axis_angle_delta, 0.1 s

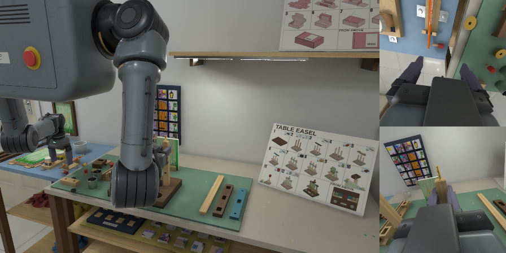R 397 -126 207, 100 0 0, 0 -100 0, 23. L 386 449 68, 0 0 -100, 0 -100 0, 94. Base. Camera -499 -561 605, 90 33 -29, 34 -94 0

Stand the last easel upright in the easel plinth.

right position: 0.0 0.0 -0.6; gripper: 0.0
